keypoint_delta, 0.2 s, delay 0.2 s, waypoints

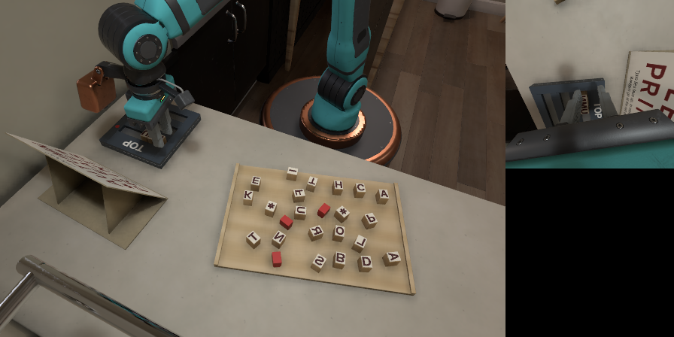R -186 502 479, 0 100 0, -28 0 -96, 30. Camera 1363, 1 79 61, 100 -2 0

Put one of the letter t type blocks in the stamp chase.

R603493410481501501523500498
